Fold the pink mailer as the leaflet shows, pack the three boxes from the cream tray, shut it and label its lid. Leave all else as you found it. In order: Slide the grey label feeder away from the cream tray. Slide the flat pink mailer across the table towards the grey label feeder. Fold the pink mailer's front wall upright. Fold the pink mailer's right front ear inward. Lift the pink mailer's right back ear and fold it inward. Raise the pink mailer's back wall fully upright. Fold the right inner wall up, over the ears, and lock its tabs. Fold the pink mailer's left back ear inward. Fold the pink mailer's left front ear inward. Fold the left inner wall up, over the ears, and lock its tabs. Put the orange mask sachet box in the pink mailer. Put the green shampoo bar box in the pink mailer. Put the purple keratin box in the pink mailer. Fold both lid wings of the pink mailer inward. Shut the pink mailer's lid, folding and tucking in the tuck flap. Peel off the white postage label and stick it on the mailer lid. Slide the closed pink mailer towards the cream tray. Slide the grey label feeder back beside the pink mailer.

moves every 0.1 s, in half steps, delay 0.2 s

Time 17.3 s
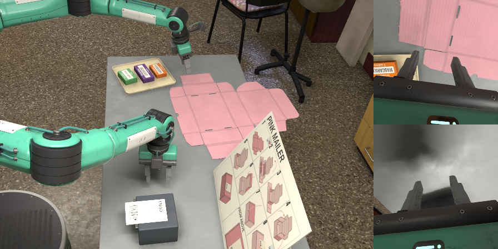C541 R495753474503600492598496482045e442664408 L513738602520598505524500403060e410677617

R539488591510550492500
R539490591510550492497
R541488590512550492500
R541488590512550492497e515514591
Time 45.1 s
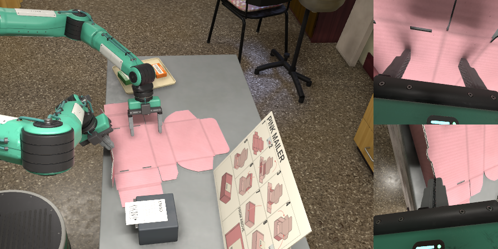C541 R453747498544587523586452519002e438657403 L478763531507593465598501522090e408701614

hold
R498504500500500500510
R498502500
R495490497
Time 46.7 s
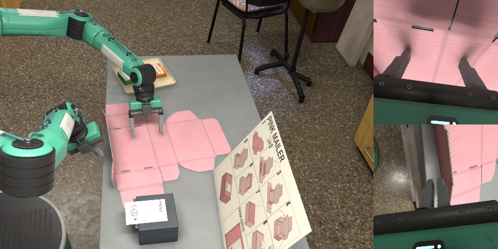C541 R445745485536590523588459523000e430656389 L478763531507593465598500522090e408701614

hold
hold
R504528480504498501500e486546469
R510558459508498502500e468574435
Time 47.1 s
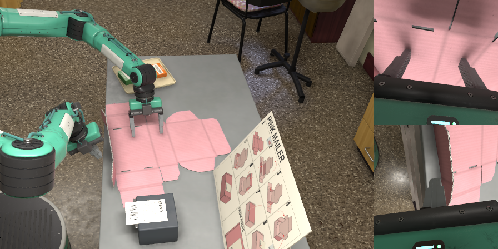C541 R445745485536590523588459523000e430656388 L478763531507593465598500522090e408701614

R519568445508498502500e457578428
R529558449508498502500e455566440
R544540464505498503500
R557522479501498504500
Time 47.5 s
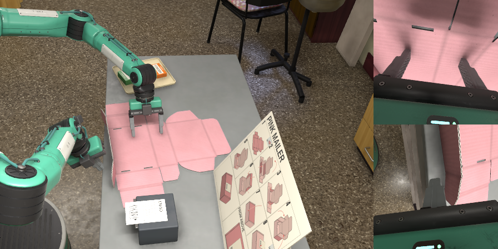C541 R448756476534590528589459522000e422670375 L478763531507594465598500522090e408701614

R561506500498500508500
R558500518497500514500
R547496538494500519500
R538490554493500525500
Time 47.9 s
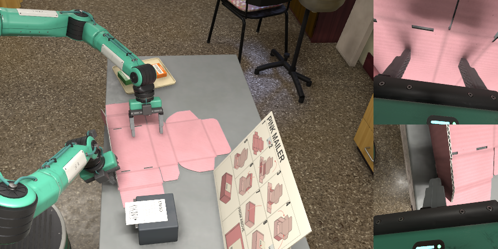C541 R459761473529591529590464522000e424670377 L478763531507593465598500522090e408701614

R515486568491500527500
R492484572487502526500e554480588
R468488561487502524500e543486580
R458484547492500521500e526490552
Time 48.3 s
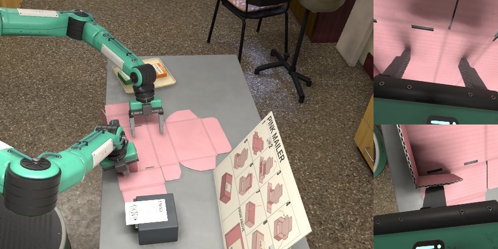C541 R466759484512597523595482524000e435665394 L478763531507593465597500522090e408701614

R471454523498500512500e506480520
R497422505499504504511
R524424494498522502500
R540452492497542505518
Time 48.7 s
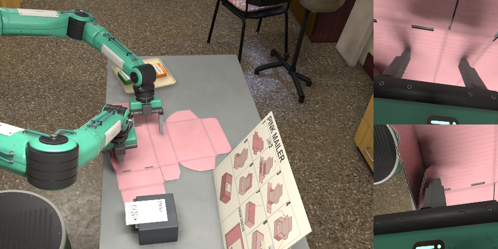C541 R460752492501598518597495524000e437660399 L478763531507593465598500522090e408701614

R557478489496558507500e504488513
R565494489495568507517e508492520
R565502489495572507500e513500527
R563504490495572507520e515504529
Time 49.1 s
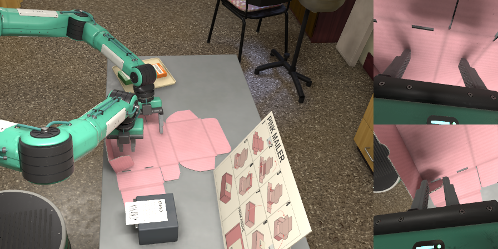C541 R470743490503599515600499491037e438657401 L478763531507593465598500521090e408701615

R563508492494574509500e517502538
R560512496494576509521e518506542
R558516497494578509500e519508547
R556518497494578509520
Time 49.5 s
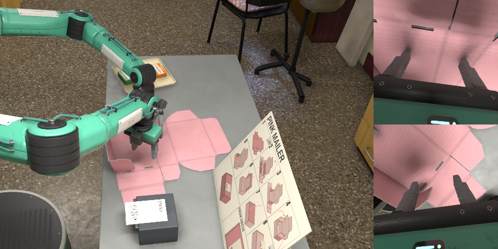C541 R484745488503599510581504441074e440657407 L478763531507593465598500521090e408701615

R555518499496576509500
R549518500496570509500
R531510500497544505500
hold
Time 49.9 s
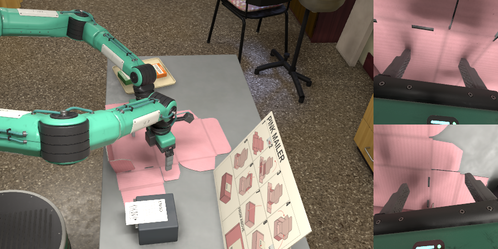C541 R496749488500600506537506407104e444660416 L478763531507593465598500521090e408701615

R498498500500502500500
hold
R500506500e504504511
R506538501e508520520
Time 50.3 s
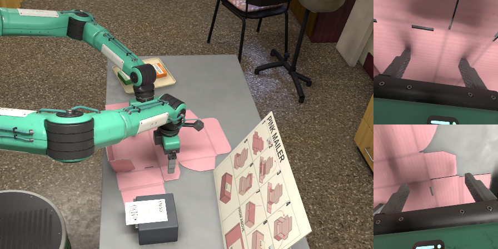C541 R498750487498600505524505403104e444661417 L478763531507593465598500521090e408701615

R510568502
R506574501498498500500
R502554502
R497528504
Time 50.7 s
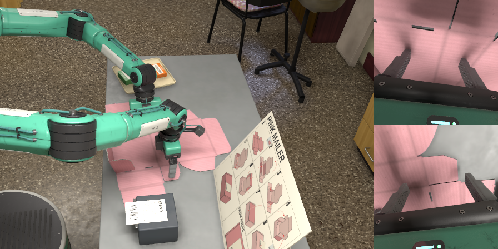C541 R500761488498600504525505403104e446667421 L478763531507593465598500521090e408701615

R498510502500500498500
hold
hold
R491506513505498503500
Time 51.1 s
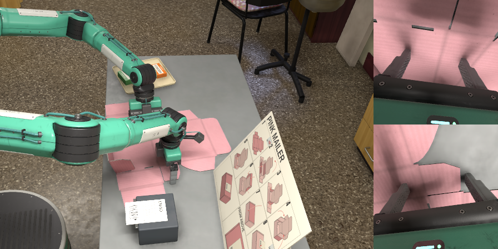C541 R500763488500600502525502403104e446668422 L478763531507593465598500522090e408701614

R487502524
R487502526
hold
R491498513
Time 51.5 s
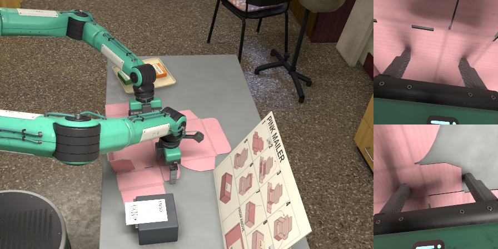C541 R499763490500600502525502403105e447668423 L478763531507594465598501522090e408701614

R491492513
R491488513508498502500e500496500 L498504500500500500500
R494482509510498502500e499498494
R494478509512498502500e498504487
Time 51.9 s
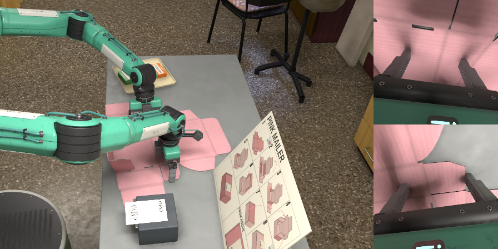C541 R499763490499600503525503403104e447668423 L478763531507594466598500522090e408701615

R495476507515500505500e496504481
R495472507517500505500e494506476
R496468507519500506500e492510470
R496468509523500507500e492510470
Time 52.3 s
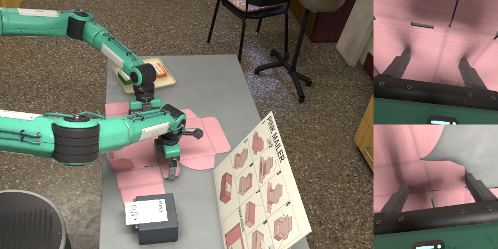C541 R499759491497599511526511404104e445667418 L478763531507594466598500522090e408701615

R496466511525500507500e492514470
R494464511527500507500e490516467
R493464513529500508500
R493464515531500508500
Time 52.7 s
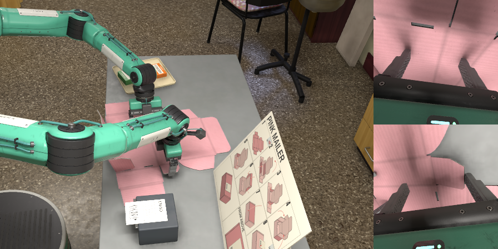C541 R499753492493596526525527407104e444669411 L478763531507594466598500522090e408701615

R493464517531500510500
R492486519513500509500
R492508521490498508484
R491522525476496507500
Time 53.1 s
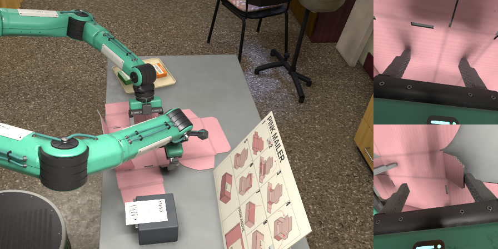C541 R498746494487589543522545413104e442672406 L478763531507594466598500522090e408701615

R489530522472496507467
R489536514468496508500
R488540508466494509476e519500581
R489540506468494508500e517506579
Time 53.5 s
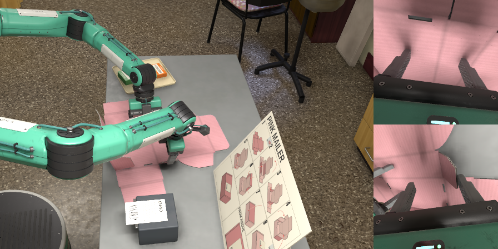C541 R498749495485596525522528407070e446669419 L478763531507594466598500522090e408701614

R492532498470494506478e511508567
R499514485477496504500
R502506482484498501482
R503502486490498500500
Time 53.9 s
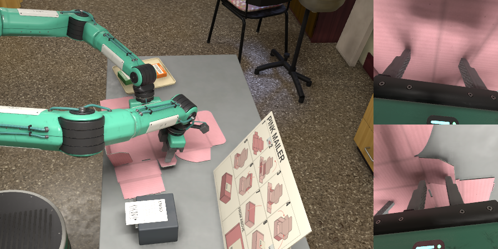C541 R497756495480598500525506403026e448669432 L478763531507594465598500522090e408701614

hold
R498498500
R498498500500500498493
hold
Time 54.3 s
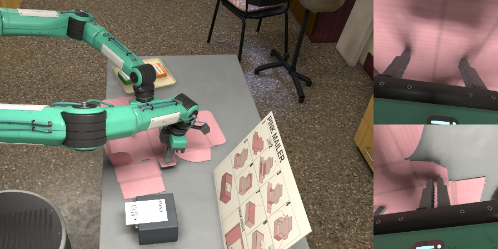C541 R498757493479598494526500404007e448669434 L478763531507594465598500522090e408701615

hold
hold
R499480496 L498478500
R500464492500500500512 L497456504
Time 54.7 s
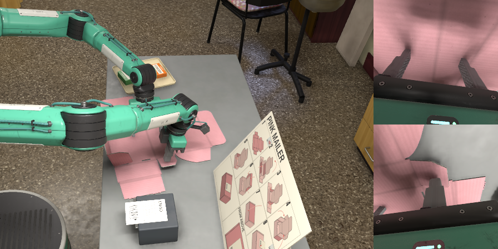C541 R498756493480598494526500404000e448668433 L478763531507594465598500522090e408701615

R500464492502502498500 L488460518500496500500
R497478493503502495527 L479484533500492500500
R499488494504502493500 L478502538500490500500e479498533
R501490494504504489529 L482510531500492500500e483500525
